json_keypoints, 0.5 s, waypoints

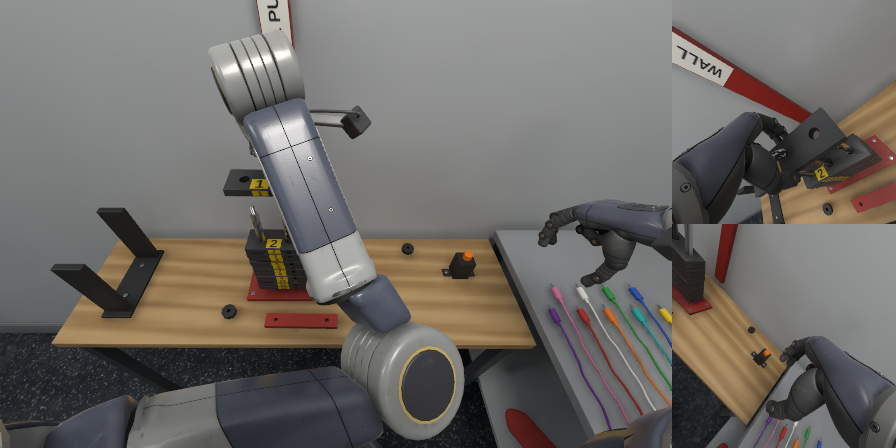R 375 -366 1052, 0 1 -100, 97 26 0, 63, tips 15 7 124, 24 86 125, 7 86 125, -10 40 66, -21 39 60. L 496 93 1111, 0 19 -98, -100 -1 0, 49, tips 16 -15 125, 24 -78 126, 7 -78 126, -10 -43 56, -22 -42 51. Base. Head 0 48. Camera 113 -2 1421, 67 0 -74, 0 -100 0
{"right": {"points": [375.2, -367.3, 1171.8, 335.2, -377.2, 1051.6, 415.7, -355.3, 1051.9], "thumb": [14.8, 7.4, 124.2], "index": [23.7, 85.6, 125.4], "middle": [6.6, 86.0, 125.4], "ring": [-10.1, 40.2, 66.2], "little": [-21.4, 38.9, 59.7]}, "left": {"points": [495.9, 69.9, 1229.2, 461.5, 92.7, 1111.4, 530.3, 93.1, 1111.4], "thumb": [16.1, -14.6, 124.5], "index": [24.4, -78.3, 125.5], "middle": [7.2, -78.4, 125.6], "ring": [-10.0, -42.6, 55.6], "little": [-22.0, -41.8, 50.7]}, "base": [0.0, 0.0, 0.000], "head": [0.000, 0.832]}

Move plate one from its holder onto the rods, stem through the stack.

{"right": {"points": [374.8, -367.3, 1171.7, 334.9, -377.3, 1051.5, 415.3, -355.4, 1051.9], "thumb": [14.8, 6.9, 124.3], "index": [23.7, 85.7, 125.9], "middle": [6.6, 85.9, 125.4], "ring": [-10.2, 39.9, 65.8], "little": [-20.7, 39.4, 59.9]}, "left": {"points": [495.5, 69.8, 1141.5, 468.5, 92.6, 1023.7, 522.3, 93.0, 1023.7], "thumb": [18.8, -53.8, 112.5], "index": [21.7, -57.9, 121.3], "middle": [6.1, -58.7, 118.8], "ring": [-10.5, -42.1, 55.7], "little": [-21.6, -41.8, 50.7]}, "base": [0.0, -0.1, 0.000], "head": [0.002, 0.832]}
